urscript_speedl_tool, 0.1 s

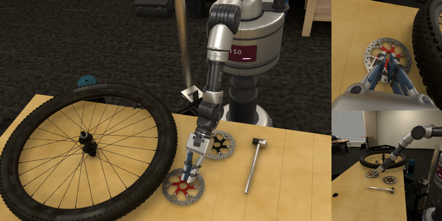R -57 1050 692, -40 67 -63, -84 0 54, 12. Camera 1080, -10 70 70, 99 14 0

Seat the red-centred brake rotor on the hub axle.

speedl(in_tool([0.008, -0.007, 0.001, 0.00, 0.00, 0.00]), a=5)
rq_move(255)
